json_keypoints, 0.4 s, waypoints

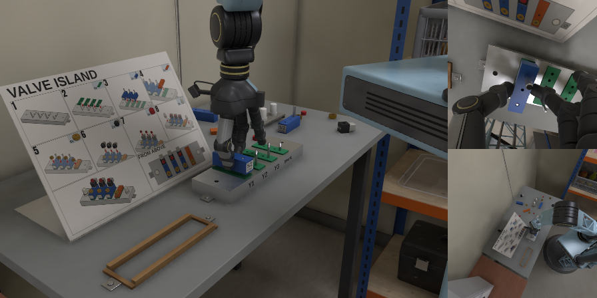R 395 329 72, 2 1 -100, 68 -73 1, 24, tips 0 -26 175, 30 94 176, 0 21 177, -30 108 170. Base. Camera -406 702 460, 84 -37 -39, -40 -91 -1
{"arm": {"points": [392.4, 328.7, 191.9, 379.7, 345.5, 71.7, 409.7, 313.4, 72.1], "thumb": [0.0, -25.9, 175.3], "index": [30.3, 94.2, 176.4], "middle": [0.0, 21.4, 177.5], "ring": [-30.3, 107.8, 170.5]}, "base": [0.0, 0.0, 0.000]}

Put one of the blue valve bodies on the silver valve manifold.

{"arm": {"points": [392.6, 329.4, 183.3, 385.1, 341.0, 63.2, 405.1, 319.6, 63.4], "thumb": [0.0, -14.6, 171.7], "index": [30.3, 94.3, 176.3], "middle": [0.0, 5.4, 171.6], "ring": [-30.3, 108.0, 170.4]}, "base": [0.2, 0.0, 0.000]}
